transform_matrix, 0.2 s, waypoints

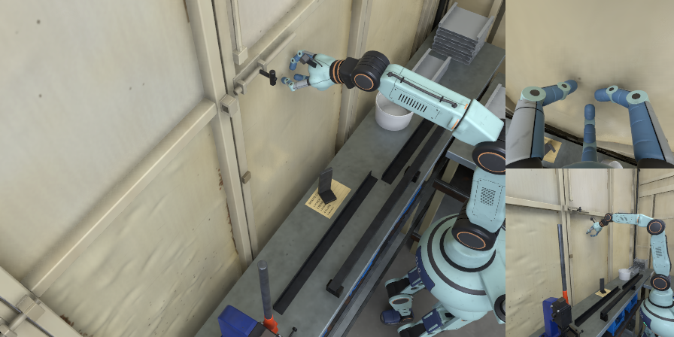R 460 -374 599, 65 -59 -48, -67 -74 0, 33, tips 0 -29 146, 10 11 139, -26 15 147. Camera 647 619 1646, -3 -56 -83, -99 15 -6
matrix: 0.356 -0.668 0.654 0.460 -0.319 -0.744 -0.587 -0.374 0.879 0.000 -0.477 0.599; gripper: 0.033; thumb: 0.000 -0.029 0.146; index: 0.010 0.011 0.139; middle: -0.026 0.015 0.147

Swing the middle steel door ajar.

matrix: 0.359 -0.676 0.643 0.484 -0.331 -0.737 -0.589 -0.394 0.872 -0.001 -0.489 0.591; gripper: 0.048; index: 0.034 0.019 0.149; middle: -0.026 0.015 0.146
